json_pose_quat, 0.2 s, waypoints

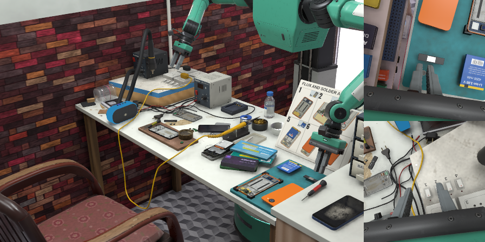R 464 -373 188, 50 4 -86, 8 -100 -1, 45. L 392 622 56, 36 9 -93, 25 -97 0, 9. Base. Camera 1414 1670 872, -39 -83 -40, -89 45 -4
{"right": {"position": [0.464, -0.373, 0.188], "rotation": [0.012, -0.965, -0.036, -0.260], "gripper": 0.045}, "left": {"position": [0.392, 0.622, 0.056], "rotation": [0.021, -0.975, -0.123, -0.186], "gripper": 0.009}, "base": [0.000, 0.000, 0.000]}

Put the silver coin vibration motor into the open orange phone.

{"right": {"position": [0.466, -0.373, 0.188], "rotation": [0.013, -0.965, -0.036, -0.260]}, "left": {"position": [0.439, 0.612, 0.058], "rotation": [0.031, -0.969, -0.161, -0.184], "gripper": 0.007}}
